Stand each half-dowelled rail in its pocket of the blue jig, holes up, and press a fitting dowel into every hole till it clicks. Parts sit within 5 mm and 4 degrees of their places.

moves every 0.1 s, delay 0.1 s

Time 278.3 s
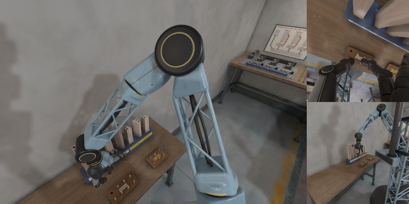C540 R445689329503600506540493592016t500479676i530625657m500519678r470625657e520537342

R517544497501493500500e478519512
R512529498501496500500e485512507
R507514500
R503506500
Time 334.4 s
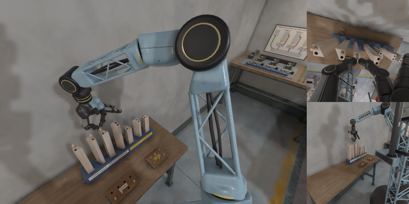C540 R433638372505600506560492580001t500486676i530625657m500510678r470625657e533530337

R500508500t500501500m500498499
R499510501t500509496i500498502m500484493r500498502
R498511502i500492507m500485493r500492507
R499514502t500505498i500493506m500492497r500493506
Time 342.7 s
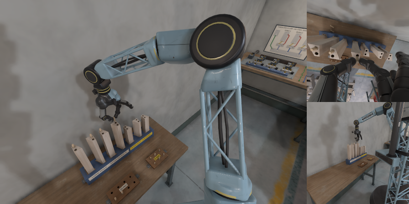C540 R449639388505600503560495580006t500483676i530611667m500513678r470611667e543531341

R500506499
R501506499
hold
R501502500
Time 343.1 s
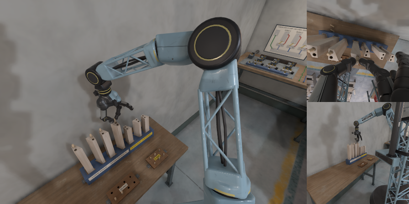C540 R449642388505600501560496580006t500483676i530611667m500513678r470611667e543532342

hold
hold
hold
R500497500
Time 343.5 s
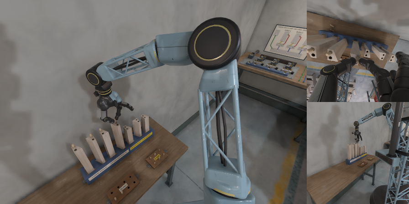C540 R449642388505600502560496580006t500483676i530611667m500513678r470611667e543532342

R500495500
R500492500
R500490500e503498498
R499489500e503498499
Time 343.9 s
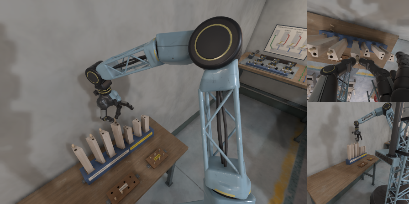C540 R449640388505600502560496580006t500483676i530611667m500513678r470611667e543531341

R499491500
R500495500
R501499500
R501501500
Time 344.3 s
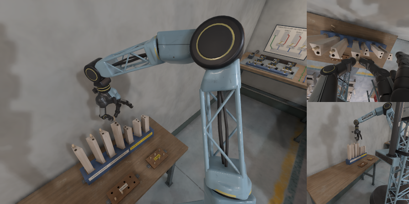C540 R449637388505600502560496580006t500483676i530611667m500513678r470611667e544531340

R501502500
hold
hold
hold
R500506501
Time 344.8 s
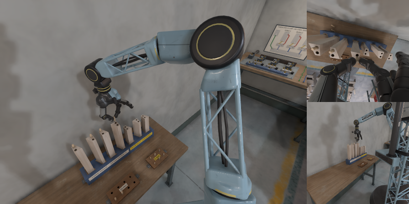C540 R449638388505600502560496580006t500483676i530611667m500513678r470611667e544531341

R499512501499500501500
R500512501
R501507500
R501503499
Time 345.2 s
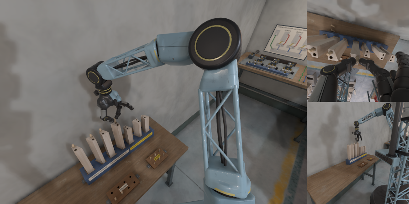C540 R449642388504600501560497580006t500483676i530611667m500513678r470611667e544532342

R500503499
hold
hold
hold
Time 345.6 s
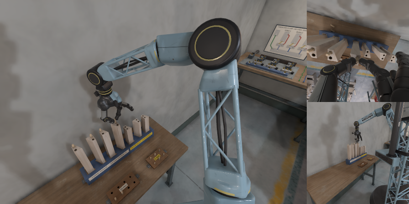C540 R449643388504600501560497580006t500483676i530611667m500513678r470611667e544532342

R500501500t500507497m500491496
R501503500t500513495i500498502m500481492r500498502
R501504499t500518492i500493504m500474487r500495504
R500504499t500513495i500494503m500480491r500495503
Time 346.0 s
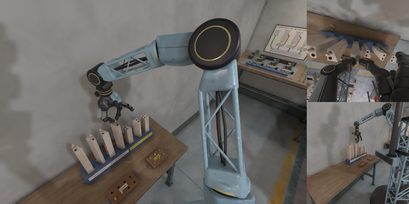C540 R449643388504600501560497580004t500485675i530609669m500512677r470609669e544532343

R500502500t500504499i500499500m500493498r500499500
R500500500t500498500i500505497m500501500r500503497
Rm500501500
Rt500498500m500501500r500503498
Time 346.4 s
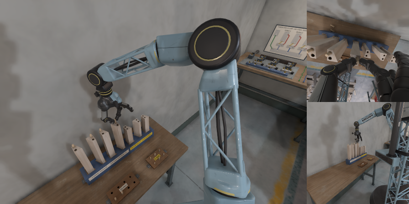C540 R449643388504600501560497580006t500483675i530608669m500513678r470608669e544532342

Rt500498500m500501500
Rt500497500m500502500
R500499500t500497500m500503499
R500494500502500500500t500499500m500502500
R500489499503500500500t500500501i500515489m500498501r500514490e502495492
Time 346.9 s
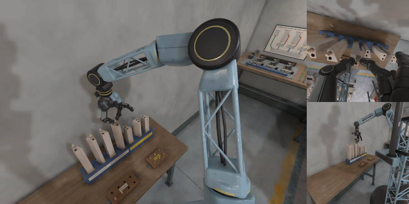C540 R449643388504600501560497580012t500480675i530610668m500516677r470610667e544532342

R500487498504500500500t500503501m500497501e502493490
R500488499504499500500m500495500r500512491
R500492500t500505500m500494499
Rt500505500i500501499m500494500
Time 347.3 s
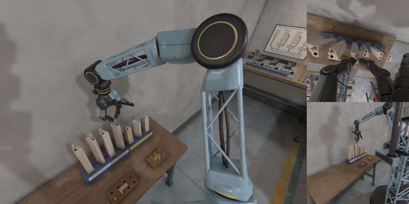C540 R449638387504600507559492580006t500483676i530625657m500512678r470624658e544529338

Rt500505500m500495500
R501501501t500505500
R500503500t500505500m500498500
R500507500t500503499i500499500m500494498
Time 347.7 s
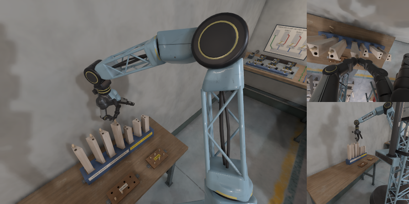C540 R449638388504600506559492580000t500487676i530625657m500508678r470624657e544529338

R500510500t500512494i500497503m500480490r500496504
R500511499t500508496i500493506m500485494r500493506
R500513499t500505498i500492506m500491497r500493506
R500516499i500494505r500495504
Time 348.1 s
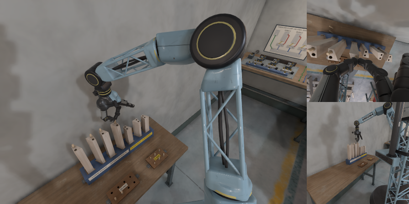C540 R449641388504600507559492580000t500488675i530621660m500507678r470620661e543530339

R500515500i500501499
hold
hold
R500501500i500505495
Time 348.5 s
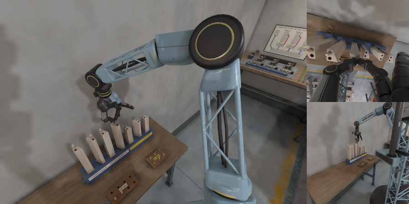C540 R449642388504600507559492580000t500488675i530615665m500507677r470617664e543530339

R501494498t500504499i500504497m500494498e503499499
R503491493t500501499i500501499m500498499
R506492484500499500500t500498500i500503498m500504500r500503498
R511500469500498500500t500494500i500505496m500507500r500505496
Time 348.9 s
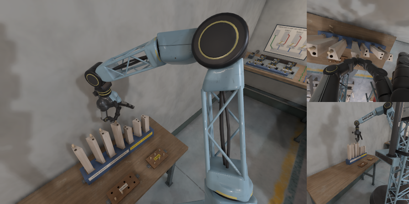C540 R450640386504600506559492580000t500488676i530616664m500507678r470617664e544529338

R515510456500496500500t500491500i500507494m500510500r500506495e510483475
R515523450500495500500i500506495m500509500r500505496e508487479
R513535450500494500500i500504496e502492486
R508547452499494500500r500502498e494498496
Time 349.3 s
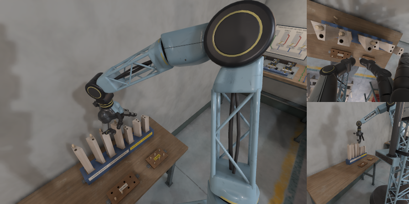C540 R455648366504600507554492584014t500480676i530622660m500517678r470623658e547522328

R506553453499493500500e488503505
R504556454499493500500i500505496r500502498e482507511
R503556455500493500500i500505496r500503497e476510514
R502556456500492500500
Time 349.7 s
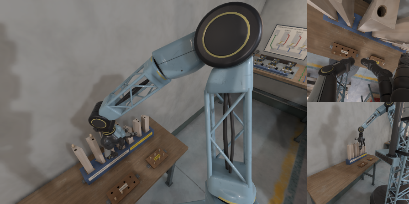C540 R457671347504600507545492589016t500479676i530624658m500518678r470622659e540525331

R502555458500492500500i500501499
R501553460499493500500e461517514
R501550462500493500500r500504496e459519513
R501546465500493501500e457519510
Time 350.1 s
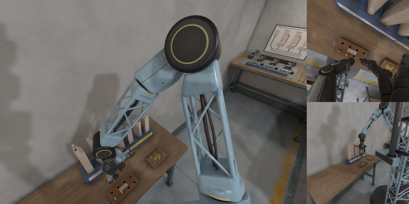C540 R458690333503600507537492593016t500479676i530623658m500518678r470622659e528529336

R501542468500494501500i500502498e456518506
R502535475500496500500e463516503
R505526486500498500500e475513502
R506515495
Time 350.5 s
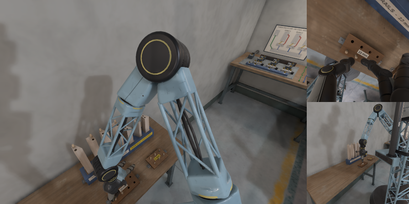C540 R459708321503600507529492595016t500479676i530623659m500518678r470622659e509538339

R505507499
R502504499
R501502500
R501501500
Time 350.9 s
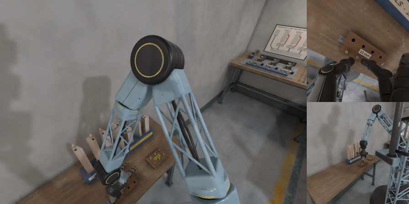C540 R460710320502600507529492595016t500479676i530623659m500518678r470622659e507539339

hold
hold
hold
R500506500500499500500
R500512500
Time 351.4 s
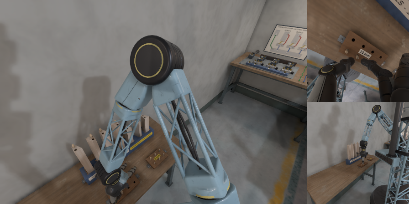C540 R460710320502600507529492595016t500479676i530623659m500518678r470622659e506540340

R500515500
R501513501t500501500i500502498m500499500r500503498
R501508500t500505500m500495500
R500505501
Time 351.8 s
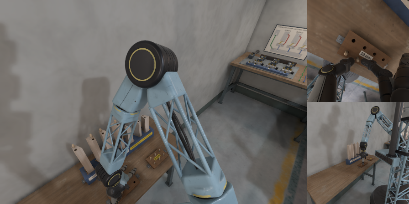C540 R460716321503600507529493596016t500479676i530623659m500518678r470623658e502544341

hold
Rt500505500m500495500
Rt500501500m500499500
Rt500502499i500500499m500496498r500496503
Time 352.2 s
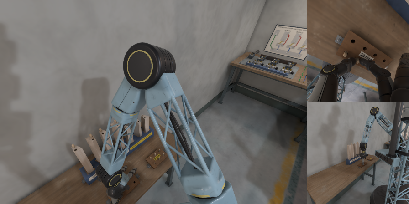C540 R460717321502600507529492595008t500483676i530622659m500514678r470624657e502544341

Ri500498502r500493506
Rt500504499i500497502m500494498r500493506
Ri500499501r500494505
R500498500i500499501r500493505
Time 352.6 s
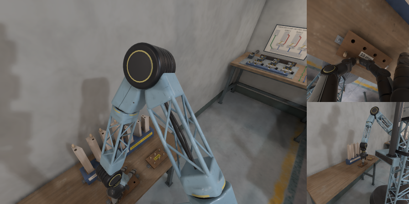C540 R460717321502600507529492595007t500484676i530618663m500514678r470619661e502544341

R500496500t500503499r500494504
R500492500
R501487500
R500478501r500498501e519485494
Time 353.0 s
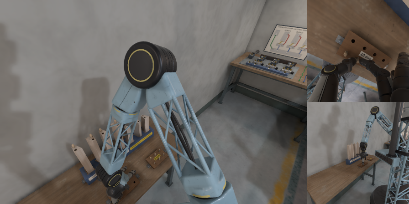C540 R460715321502600507529492596006t500484676i530617664m500514678r470612666e503543341

R498469504500501500500e527480492
R493457511500503500500e538476490
R489447519500506500500e544475489
R485440525499508500500e547476488
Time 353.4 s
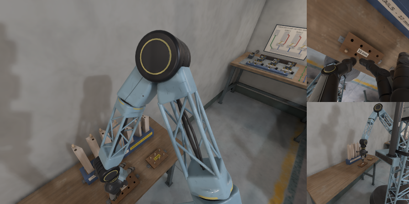C540 R459703322502600508530492595006t500484676i530617664m500514678r470610667e513535337

R483438529499509500500e543479486
R482437530499509500500e537482485
R482436531499509500500e530485485
R481437532500509500500e523488485
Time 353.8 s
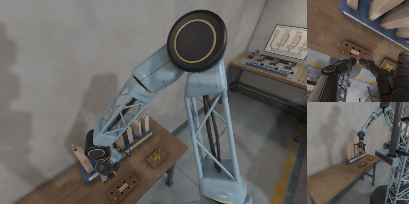C540 R452675335503600507543492590006t500484676i530617664m500514678r470610667e533524329

R480438533500509500500e516491487
R478440534500508499500e510495493
R477442538499507499500e503499500
R476451544499506499500e497506510
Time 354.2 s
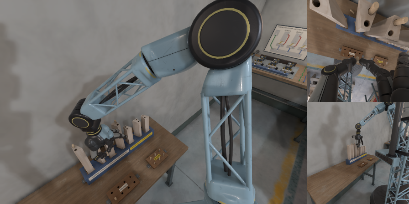C540 R443650348504600507553492584006t500484676i530617664m500514678r470610667e538521325

R477461548500506500500e493511518
R482475544500505500500
R488486534
R495499519501502500500
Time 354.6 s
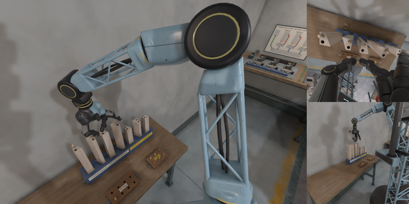C540 R436635365504600505559493580006t500484676i530617664m500514678r470610667e536526332

R501507507501501500500
R503508500
R503504500
R501502500
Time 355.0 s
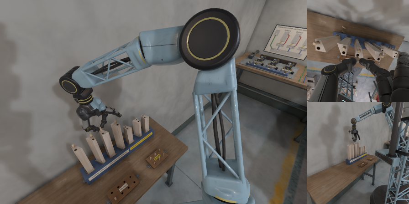C540 R435637368504600506560493580006t500484676i530617664m500514678r470610667e535526333

R501501500
hold
R500501500
hold
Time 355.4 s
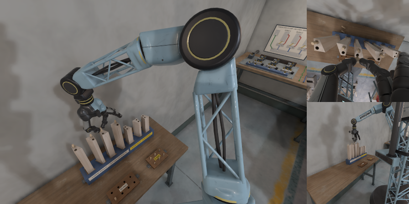C540 R436638368504600506560493580006t500484676i530617664m500514678r470610667e535526332

R500500500
hold
hold
R500506501501500500500
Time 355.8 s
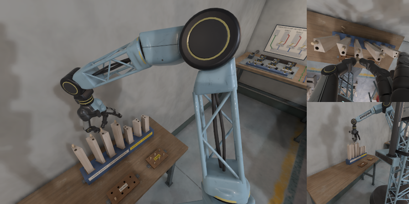C540 R436638368504600506560493580006t500484676i530617664m500514678r470610667e535526332

R500512501502500500500e497503504
R500512500502500500500
R501508499
R502504499
